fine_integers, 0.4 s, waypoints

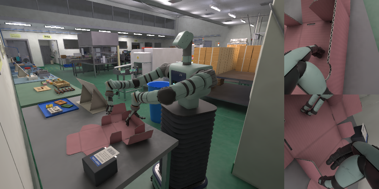R 607 -114 105, 39 -12 -91, -11 98 -17, 26, tips 13 20 105, 18 59 105, 3 58 106. L 419 3 34, -38 26 -89, -74 48 46, 81, tips 13 31 88, 18 -110 90, 3 -109 92. Base. Camera 701 859 545, -34 -89 -31, -93 36 -1
60693,-11377,10482,-1926,27365,-2076,2570,1254,2027,10485,1803,5870,10535,321,5845,10565,41884,254,3431,13577,-25155,-6220,8060,1269,3131,8814,1757,-10983,8980,298,-10876,9187,0,0,0

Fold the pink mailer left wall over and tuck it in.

63085,-11086,6197,-2001,26832,-2032,2577,1253,2037,10485,1802,5875,10533,324,5927,10570,41679,570,2739,13349,-24910,-6597,8060,1120,3124,8799,1772,-11028,8917,413,-10831,9374,14,-1,-2
